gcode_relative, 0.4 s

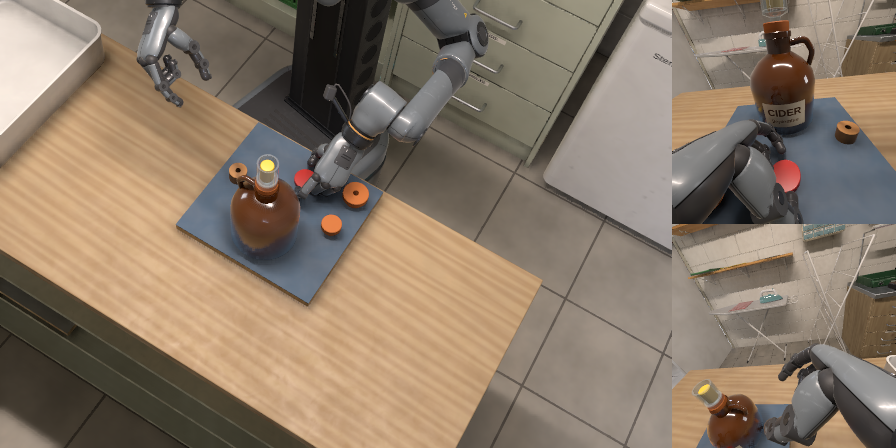R 523 168 295, -9 71 -70, 99 1 -11, 35, tips 17 11 123, 27 81 125, 6 44 74, -13 40 67. L 382 335 33, 18 -45 -88, -87 -48 7, 34, tips 17 -12 111, 27 -80 112, 6 -44 75, -13 -40 67. Camera 1087 875 1476, -41 -26 -88, -68 73 10

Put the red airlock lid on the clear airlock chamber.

T2 G91 G1 X0.3 Y0.5 Z-14.4 A0.0 B0.0 C0.0 S33.8
